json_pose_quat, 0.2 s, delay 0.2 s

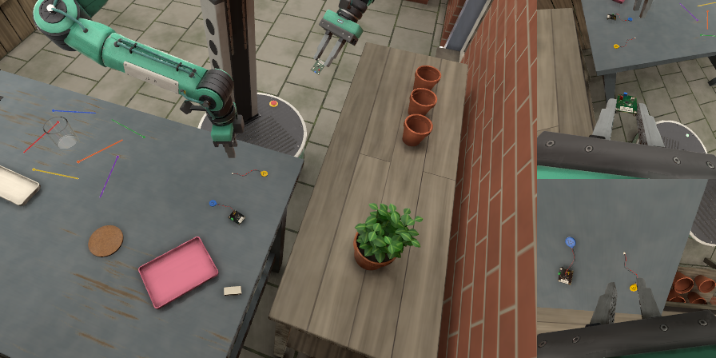R 511 -393 122, 8 8 -99, -76 65 -1, 28. L 458 -36 214, 12 -69 -71, -98 -17 0, 29. Camera 1060 -678 902, -44 33 -84, 59 80 0
{"right": {"position": [0.511, -0.393, 0.122], "rotation": [0.052, -0.419, 0.906, 0.018], "gripper": 0.028}, "left": {"position": [0.458, -0.036, 0.214], "rotation": [0.244, 0.709, -0.595, 0.291], "gripper": 0.029}}

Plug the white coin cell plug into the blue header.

{"right": {"position": [0.511, -0.393, 0.094], "rotation": [0.052, -0.420, 0.906, 0.017]}, "left": {"position": [0.459, -0.036, 0.214], "gripper": 0.019}}
